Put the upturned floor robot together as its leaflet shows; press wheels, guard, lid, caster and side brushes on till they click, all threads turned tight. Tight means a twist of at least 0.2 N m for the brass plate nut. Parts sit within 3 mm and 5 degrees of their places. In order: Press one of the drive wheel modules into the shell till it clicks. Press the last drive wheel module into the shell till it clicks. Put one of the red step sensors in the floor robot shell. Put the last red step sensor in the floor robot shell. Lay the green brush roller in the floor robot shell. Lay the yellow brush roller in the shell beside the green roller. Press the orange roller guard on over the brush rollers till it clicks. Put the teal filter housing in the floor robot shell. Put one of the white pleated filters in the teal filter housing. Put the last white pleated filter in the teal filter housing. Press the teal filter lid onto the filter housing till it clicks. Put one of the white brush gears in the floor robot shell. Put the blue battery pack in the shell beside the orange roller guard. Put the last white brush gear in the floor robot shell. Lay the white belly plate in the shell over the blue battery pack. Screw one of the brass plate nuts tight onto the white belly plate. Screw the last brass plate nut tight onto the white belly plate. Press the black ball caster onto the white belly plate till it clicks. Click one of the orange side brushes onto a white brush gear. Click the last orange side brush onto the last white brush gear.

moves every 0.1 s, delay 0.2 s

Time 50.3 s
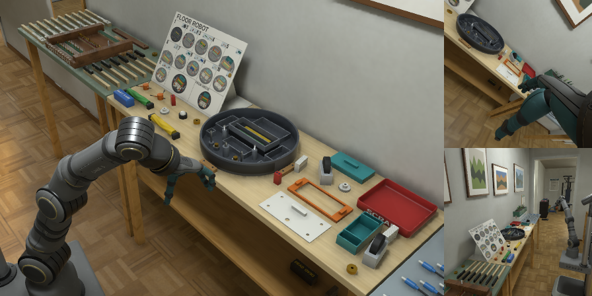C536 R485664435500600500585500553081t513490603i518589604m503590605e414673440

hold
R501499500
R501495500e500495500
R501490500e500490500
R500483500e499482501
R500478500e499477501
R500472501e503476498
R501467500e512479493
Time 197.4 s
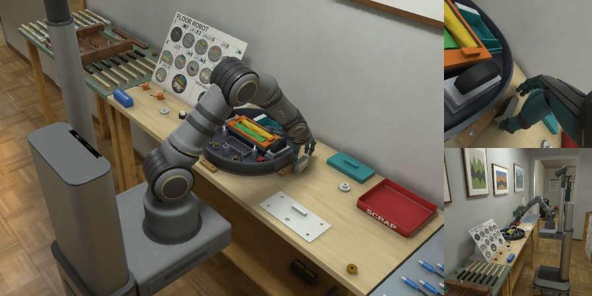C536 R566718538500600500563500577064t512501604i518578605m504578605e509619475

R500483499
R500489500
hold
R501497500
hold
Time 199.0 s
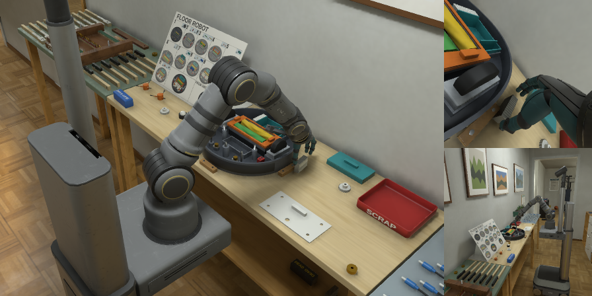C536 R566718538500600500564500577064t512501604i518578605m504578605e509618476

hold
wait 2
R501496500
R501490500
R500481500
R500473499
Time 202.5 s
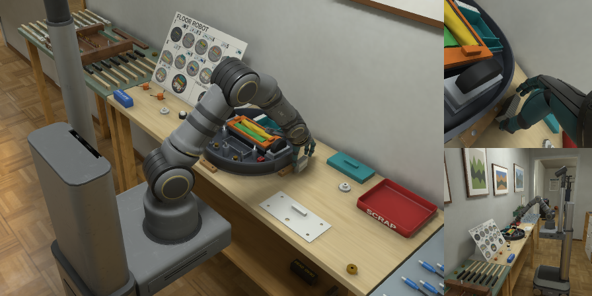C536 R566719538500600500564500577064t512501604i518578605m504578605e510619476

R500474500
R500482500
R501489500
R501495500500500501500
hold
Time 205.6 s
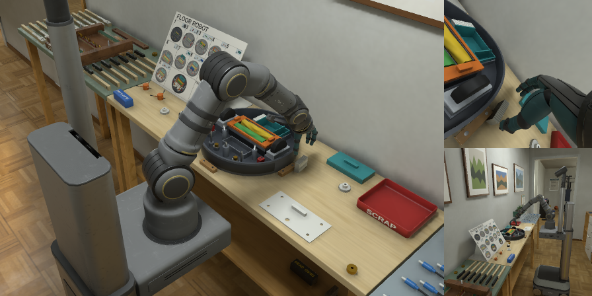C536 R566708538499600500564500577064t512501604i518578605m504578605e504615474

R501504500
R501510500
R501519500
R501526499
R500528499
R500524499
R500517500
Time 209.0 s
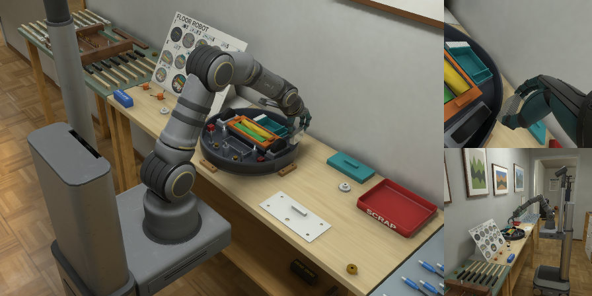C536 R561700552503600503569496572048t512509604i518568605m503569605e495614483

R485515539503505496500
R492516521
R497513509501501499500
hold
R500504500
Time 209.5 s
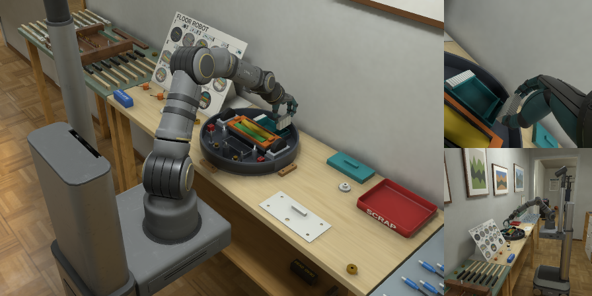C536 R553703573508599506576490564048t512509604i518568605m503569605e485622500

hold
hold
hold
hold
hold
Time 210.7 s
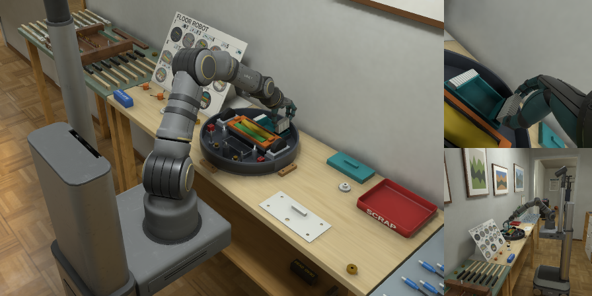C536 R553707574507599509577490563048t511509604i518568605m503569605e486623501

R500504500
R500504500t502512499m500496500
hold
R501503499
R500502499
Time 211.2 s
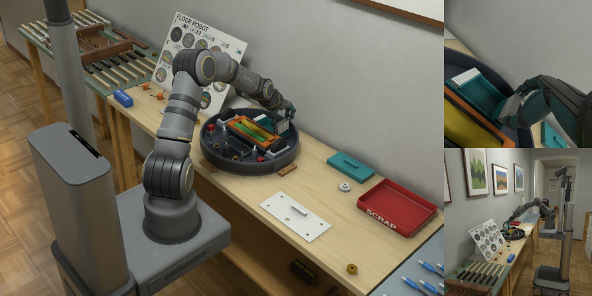C536 R553709574506599509577490563048t511509604i518568605m503569605e486624502

R499501497
R498500498499500501500
R499500498498500502500
R501501500496500505500
R503502502494500507500e509507504
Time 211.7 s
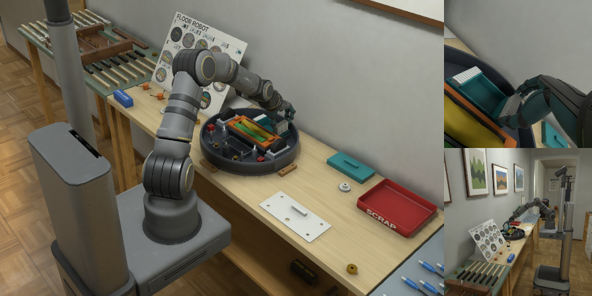C536 R552709574506599508577490563048t512509604i518568605m503569605e486624502

R504503502494500507500
R503504502496500505500
R502505500498500503500
R502506500
R501507500
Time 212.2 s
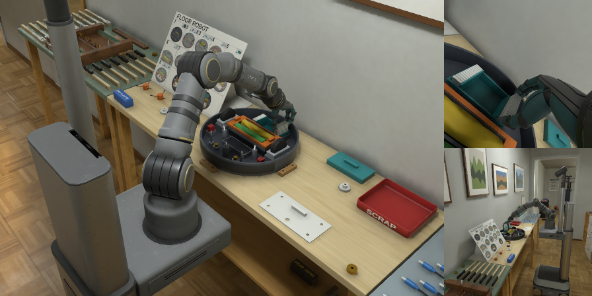C536 R553711574499600502577500564048t512509604i518568605m503569605e489626503

R501508500
R501508499
R501508499
R501508499
R500508500
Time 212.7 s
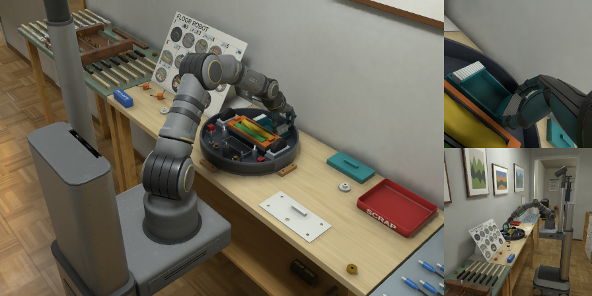C536 R553714574498600501577501564048t512509604i518568605m503569605e490627504

R500506500
hold
hold
hold
R500501499t501506500i500496500m500498500
Rt499500500i500499500m500500501
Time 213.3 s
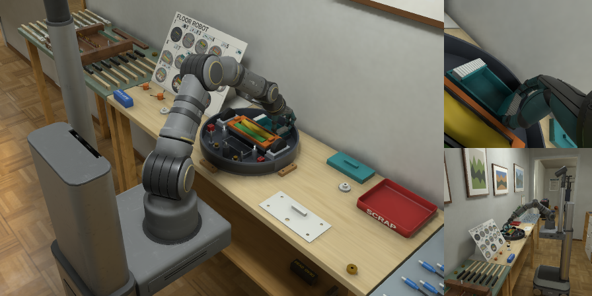C536 R553716574499600502577500564048t512509604i518569605m503569605e491628505

R500500499t500499500i500501500m500501500
Rt500499500i500502500m500502500
R500495499t500498500i500502500m500503500
R503489498t500497500i500503500m500503500
R513483490
R527482481t500497500
R543485469t500499500
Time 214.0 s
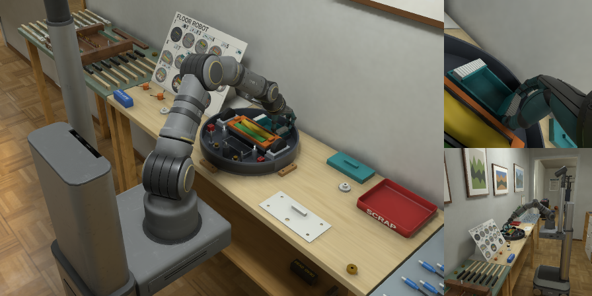C536 R553715574498600501577501564053t512507604i518571605m503572605e490628504

R555491460500499499500t501500500
R563494454t501501500
R566497452499499499500
R567499451
R567499451
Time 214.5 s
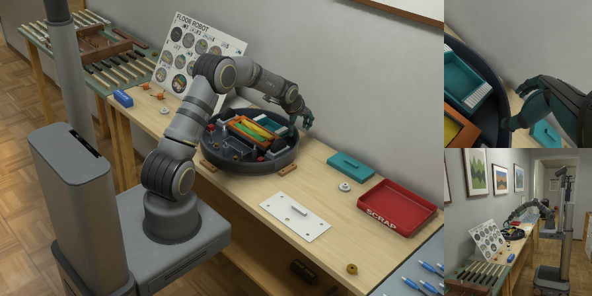C536 R569710563499600501577500564056t512505604i518573605m503573605e500626497

R565500452500499499500
R561499455
R550500463
R538500472
R524500482
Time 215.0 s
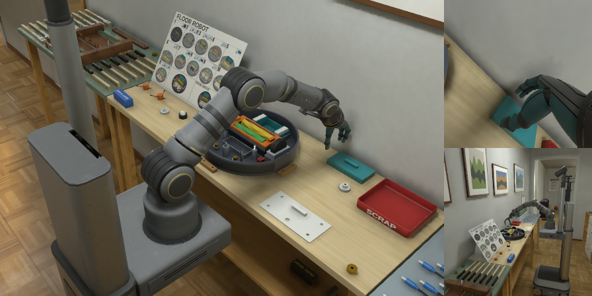C536 R594710545499600500576500565056t513505604i518573605m503573605e516631487

R514500489
R507499495
R503500497
hold
hold
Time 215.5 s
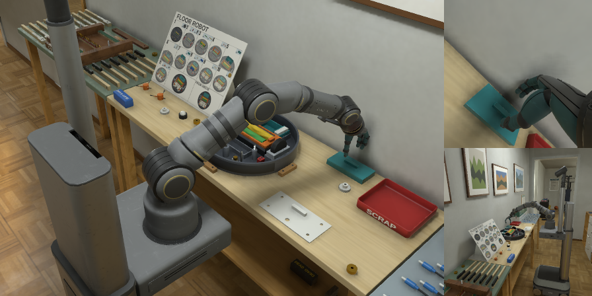C536 R605710537500600500576500565056t513505604i518573605m503573605e522636483

hold
R500504500t500503500i500496500m500497500
R500509500t500509500i500491500m500492500
R500519500t500512500i500487500m500488500
R501526499t500512500i500488500m500488500
R500528499t500509500i500495500m500495500
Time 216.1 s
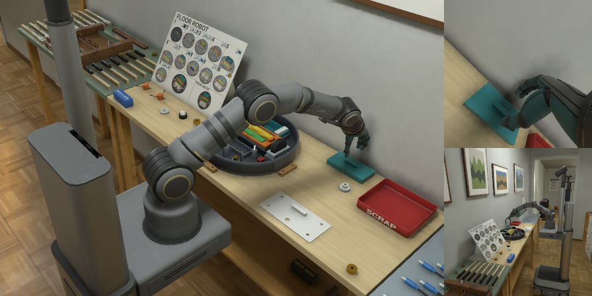C536 R605711537500600500576500565050t513508604i518570605m503571605e523636482

R500525499t500503500i500496500m500495500
R500517499t500503500
R500510500
Rt500506499i500495499m500497499
R500502500t500501500i500499500m500499500
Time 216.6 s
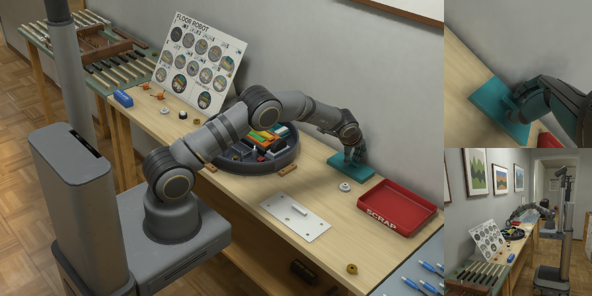C536 R605720537500600500576500565027t513519605i518558605m503559606e525640483

Ri500501500
Rm500501500
hold
hold
R500500500t500505500i500496500m500495500
R500501500499501500500m500495500
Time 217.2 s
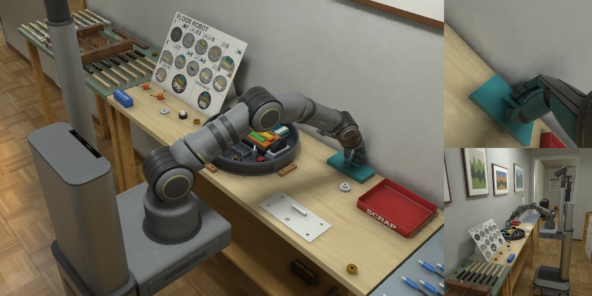C536 R605722537500600500576500565024t513521605i518558605m503557605e525641483

Rt500505500
Rt500505500i500496500m500495500
R500500500500500500500t500505500i500496500m500495500
Rt500505500i500496500m500495500
Rt500505500i500496500m500501500
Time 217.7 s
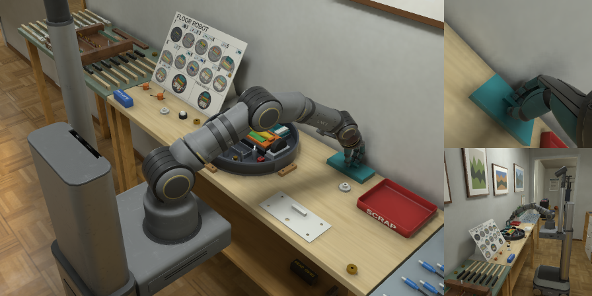C536 R605722537500600500576500565013t513526605i518553605m503552605e525641484

Rt500501499i500496500
Rt500505498i500499499m500497499
Rt501510497i499496498m500495499
R500499500t501514495i499493497m500494498
R500494500
R500487500
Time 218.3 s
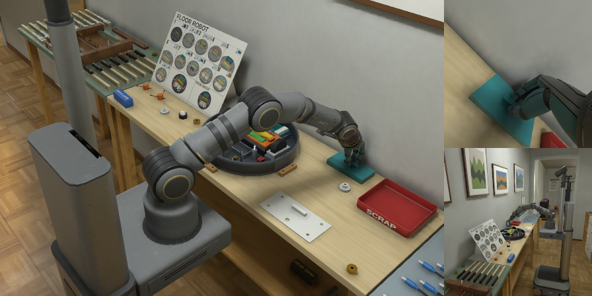C536 R605722537500600500576500565008t512529605i518550605m503550606e525641484

R499474501t501512496
R496462503
R483454513500500499500
R468455524501500498500
R453466536
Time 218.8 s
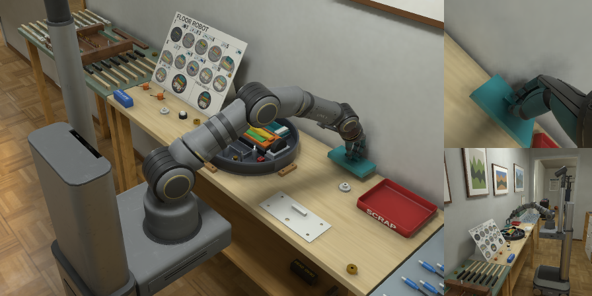C536 R604714538500600500576500565008t513530604i517550605m503550606e523638483

R443480543501500497500
R438491547501500497500
R435496548501500497500
R435498549501500497500
R435499549501500497500
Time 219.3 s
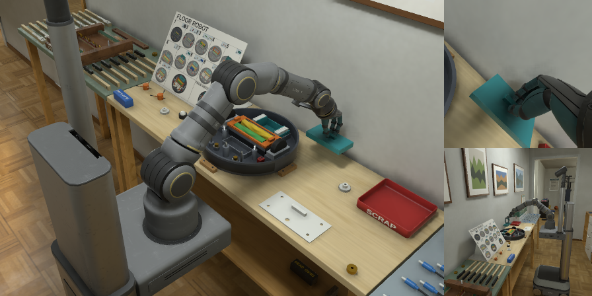C536 R585704552504600501576496565008t513530604i517550605m503550605e510626489

R435500549501499497500
R435500548501499497500
R438500547501500497500
R443502543501500497500
R454505535
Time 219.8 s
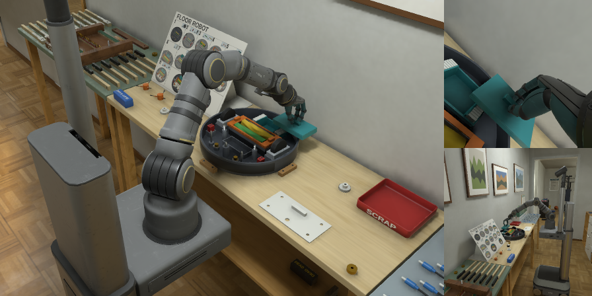C536 R560704571508600503576492565008t513530604i517550605m503550605e492623499

R466507525
R480508515
R491508507
hold
hold
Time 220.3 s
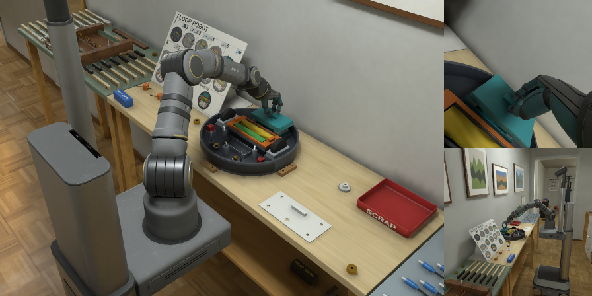C536 R545706583510599503576490565008t513530604i517550605m503550605e479627507

hold
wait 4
R501499499t500511496m501494497
hold
hold
R500500499501499500500
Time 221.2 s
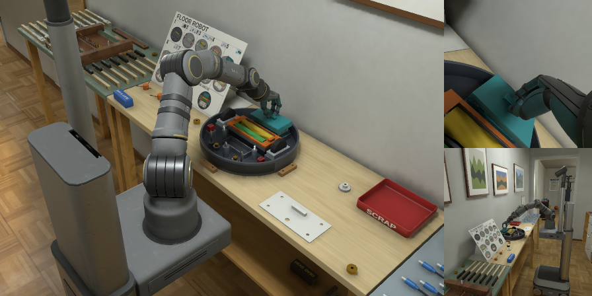C536 R544707584510599503575490565008t513530604i517550605m503550605e478628508

R500502499502497500500
R499504499502496500500
R497505499
R497505499
R498506499
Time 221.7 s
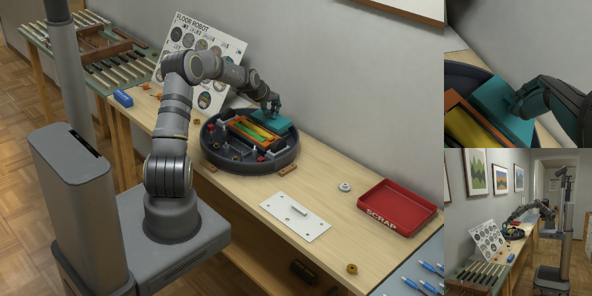C536 R544708583510599505574489566008t512529604i517550605m504549605e479627507

R499506499
R500505500
R501503499
R502502498
R503501497
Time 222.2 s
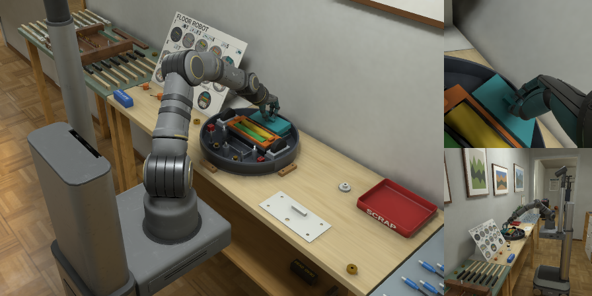C536 R543710584510599505573489567008t512529604i517550605m504549605e479628507

R504500498
R505500500500500501500
R505500501499500503500
R504502501498499505500
R505503501497499508500
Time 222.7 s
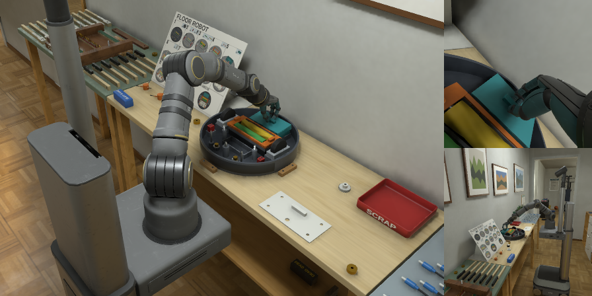C536 R544711583510599505573489567008t513529604i517550605m504549605e480628507

R504504501497500509500
R503504501498500507500
R501503500
hold
hold
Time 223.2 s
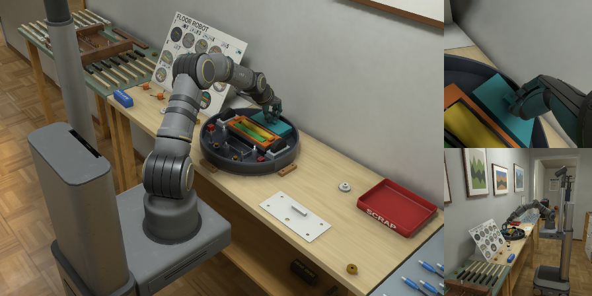C536 R545712584501600502573498568008t513529604i517549605m504549605e486629507

hold
R500501499t501519493i500488495m500492496
R500504499t503529486i499482491m500489494
R500506499t504532484i499480490m500488494
R500508500m500488494
Ri494482491
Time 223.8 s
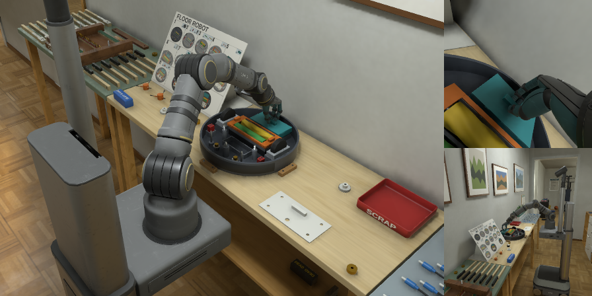C536 R545712584500600502573499568007t513530604i519549605m504549605e487629507

R500509500i497481490
hold
R500509499
R500509499
hold
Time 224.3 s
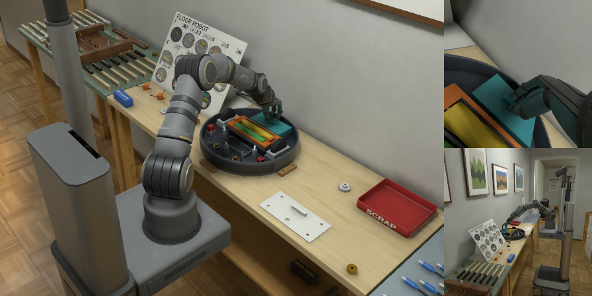C536 R545713584500600502573499568006t513530604i519549605m503549605e487630507

hold
R501502500t502518493i498489496m501493497
R501504500t500502500i500499500m500499500
Rt500499500i500501500m500501500
R500504499t500498500i501501500m500502500
Rt500498500i500502500m500502500
Rt500497500i500502500m500503500
R500499499t500489500i500509500m500509500
R502493497t500487500i499509500m500511500
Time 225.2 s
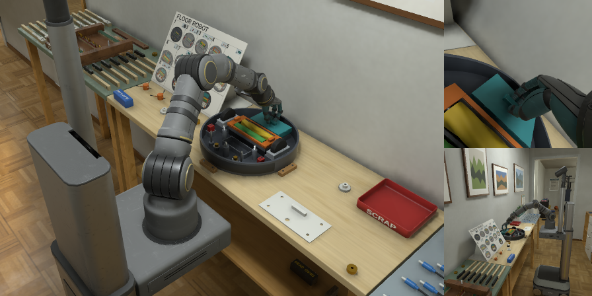C536 R545713584500600502573499568010t513529604i519552605m503551605e487630507

R510487487t500486500i499509500m501511500
R519482475500499500500t500493500i499503500m501503500
R531485458t500500501i499499500m501499500
R540490446499498500500m500497500
R545495437t500503500
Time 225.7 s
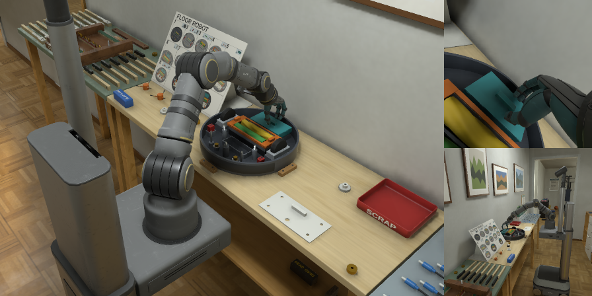C536 R548709580500600502573499568033t512516604i518561605m503562605e488627505

R548497434499498500500t500502500
R548498433499498500500
R549499432
R549499432499498500500
R549499432500498500500
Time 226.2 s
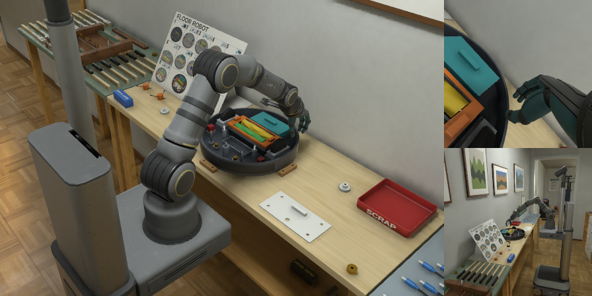C536 R565708556500600501571500570028t513519604i518559605m503560605e499620490

R549499432500498500500
R548499432500498500500
R547501435499498500500
R543505440
R534510453
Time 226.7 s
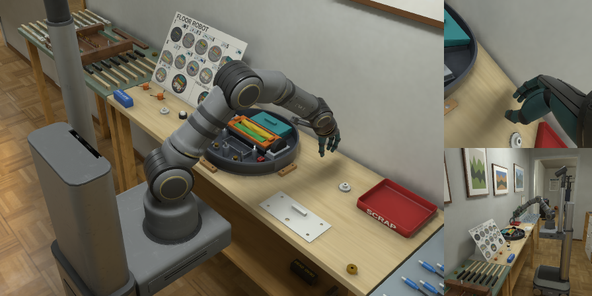C536 R584707530500600500569500572028t513519605i518559605m503560605e512620473

R523514467500499500500
R513514482
R506511492
R502507497
hold
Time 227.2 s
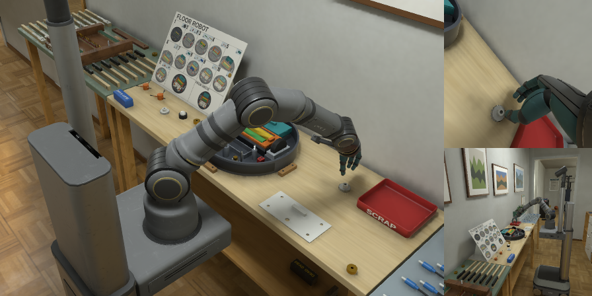C536 R595712514500600499568501573028t513519605i518559605m503559605e519625463

hold
hold
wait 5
R500504500
R500509500
R500519500
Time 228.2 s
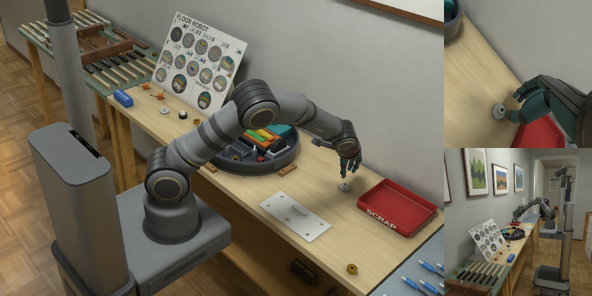C536 R596713514500600499568501573028t513519605i518559605m503559605e520626462

R500526499
R500528499
R500524499
R500517500
R500510500
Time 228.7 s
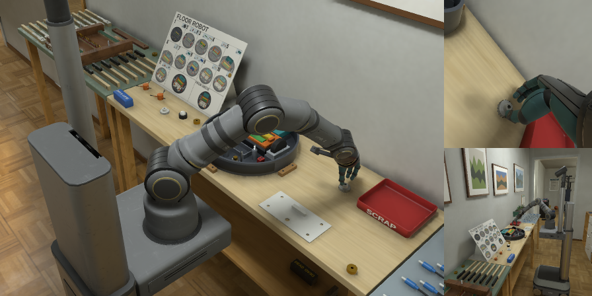C536 R595721514500600499568501573028t513519605i518559605m503559605e523629462

hold
hold
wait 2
R500501500t500505500i500496500m500496500
hold
Rt500505500i500496500m500496500
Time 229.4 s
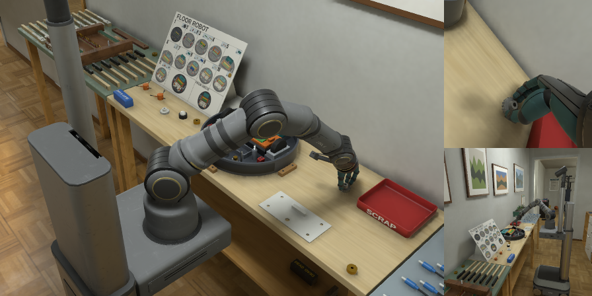C536 R595724514500600499568501573028t513519605i518559605m503559605e525631462

Rt500504500i500496500m500496500
Rt500504500i500496500m500496500
Rt499500500i501500500m500496500
Rt500499500i500501500m500496500
Rm500496500
